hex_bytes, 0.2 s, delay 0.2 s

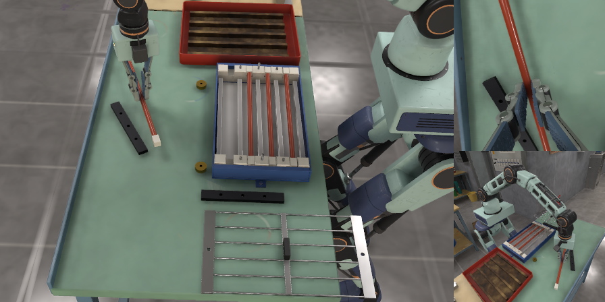R -175 896 977, 0 100 -1, 95 1 33, 10. Base. Camera 941, 3 75 66, 100 -4 0

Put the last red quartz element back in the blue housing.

6FF9D47117FA80D8CDFFF800800800
